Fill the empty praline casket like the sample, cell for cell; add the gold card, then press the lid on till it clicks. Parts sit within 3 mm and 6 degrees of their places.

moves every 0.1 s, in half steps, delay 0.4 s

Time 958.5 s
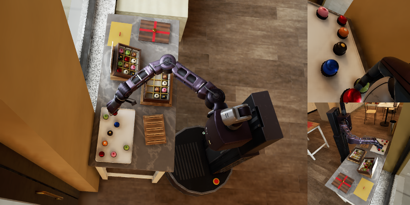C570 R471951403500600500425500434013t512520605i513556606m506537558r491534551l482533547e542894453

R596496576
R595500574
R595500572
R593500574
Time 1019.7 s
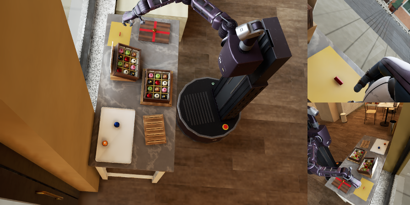C570 R483943542502600499400502505009t513524605i513554605m505537562r492534555l482533550e569891561

R502532499
hold
hold
hold
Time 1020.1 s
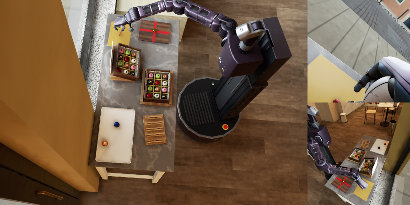C570 R472952538501600500402501518009t513524605i513554605m505537562r492534555l482533550e560895548

hold
hold
R504496501
hold
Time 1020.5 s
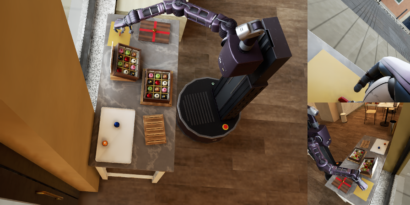C570 R472956538500600500402500519009t513524605i513554605m505537562r492534555l482533550e559898547

R504496501
hold
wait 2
R503512497
R503524497t500506500i500497501
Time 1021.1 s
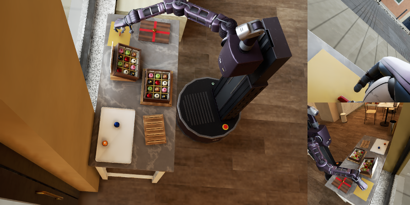C570 R472956538500600500402500519009t513524605i513554605m505537562r492534555l482533550e560897547

R503530497
R503526497t500506500i500496500
R504516499t500506500i501493500
Rt500505500i501493500
Rt500501500i501494500
Rt500504499i501495499
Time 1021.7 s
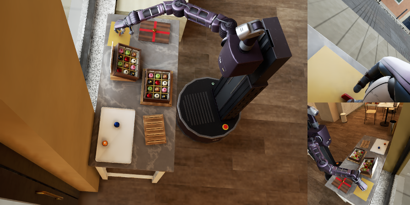C570 R472960538500600500402500519004t513528605i513553606m505537562r492534555l482533550e560899547

Rt500506498i501494498m500500498r500500498l501500499
Ri500495498m500500497l501500498
Rt500508498i500494498r500500497
Rm500500498l500500498
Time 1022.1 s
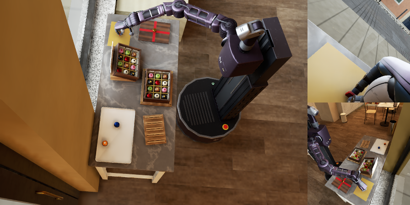C570 R472962538500600500402500519000t513532605i514547606m505537562r492534555l482533550e560900546

Rm500500498r500500498
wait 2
R502472499i501494498r500501499l500501499
R502442499
R502412499
R503402497e501452516
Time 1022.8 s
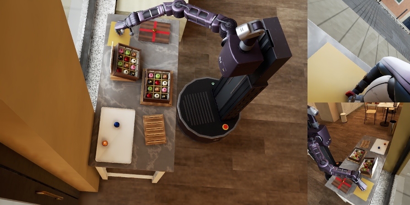C570 R472962538500600500402500519000t513533605i514545606m505537558r492534552l482533547e560900546

R503400497
R501398498
R501400498
R503402497
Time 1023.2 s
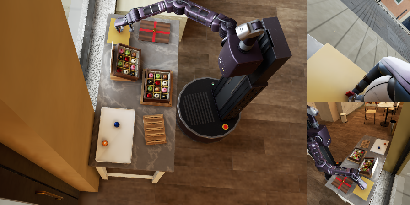C570 R472950538500600500402500519000t513533605i514546606m505537558r492534551l482534546e560896549

R511406486
R521416473
R539444442502500499500e510472512
R557476418e516482518
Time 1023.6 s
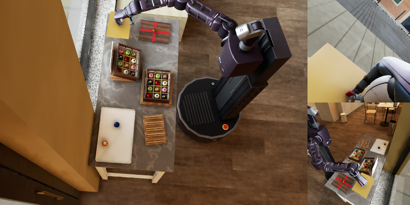C570 R472931538500600500402500519000t513533605i514546606m505537558r492534551l482534546e561888551

R569496402501498498500e513490515
R570500400e506486505
R570500400501498498500e501472496
R570498398e495456485
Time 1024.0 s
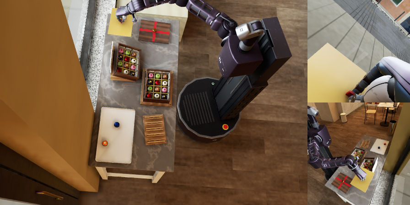C570 R477918531500600501402500519000t513533605i514546606m505537558r492534551l482534546e562881552

R570500398501498498500e493446475
R572500397e489438462
R572500399e488436453
R570500400501498498500e489430441
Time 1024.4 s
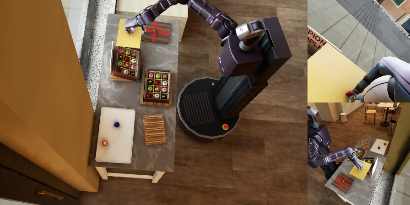C570 R490917512501600502402500518000t513533605i514546606m505537558r492534551l482534546e564878553

R570500400e489426428
R570498400e492426419
R570498400e494434412
R569498402501498498500e499440404
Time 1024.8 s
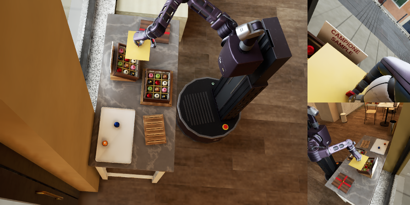C570 R504917492501600502401501517000t513533605i514546606m505537558r492534551l482534546e562866547

R570498400e503448397
R569500402e508452395
R567500405502500499500e513460396
R560504415502498499500e512476407
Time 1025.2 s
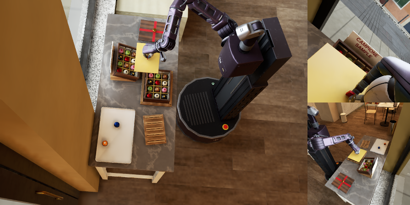C570 R517918473502600503401501517000t513533605i514546606m505537558r492534551l482534546e560852531

R539526442
R517550474
R505568494e472546483
R502572499e471550486
